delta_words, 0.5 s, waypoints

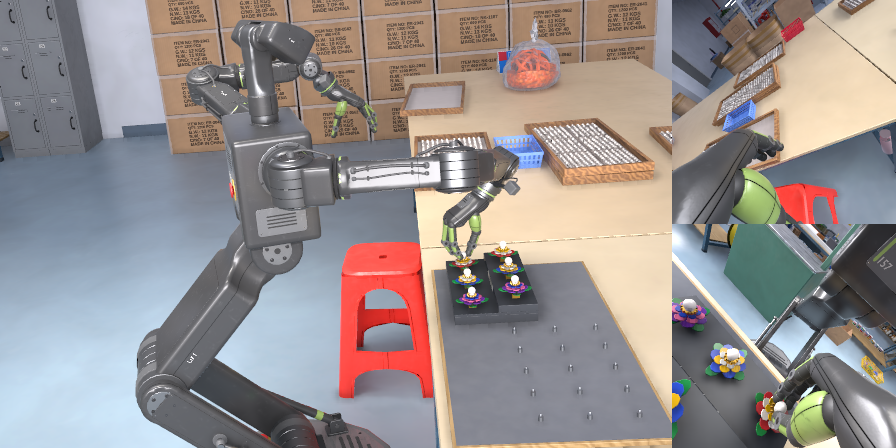R 231 742 1718, 0 100 -1, -98 0 -21, 7, tips 13 36 124, 22 58 125, 4 58 125, -13 53 122, -27 55 110. L 1 561 2232, 0 100 0, -98 0 -21, 96, tips 15 12 123, 21 -106 124, 4 -106 125, -13 -107 122, -28 -104 102. Base. Camera 815, -3 35 94, 100 9 0

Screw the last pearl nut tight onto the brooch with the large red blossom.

R left 1 near 3 cw 62 close 7t506516494i499490496m500494498r500500500l500501500 L near 1 tipaway 0 B500500500
